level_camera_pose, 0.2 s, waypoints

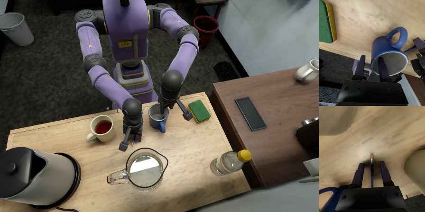R -65 654 211, -3 97 -26, -100 0 10, 38. L 63 580 313, 0 100 0, -86 0 -50, 30. Camera 667, 5 87 49, 100 -6 0
R484663303497597474400500510038 L516645328500600500414500450030

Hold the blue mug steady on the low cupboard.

R484664303497597474401500510000 L516645328500600500414500450000
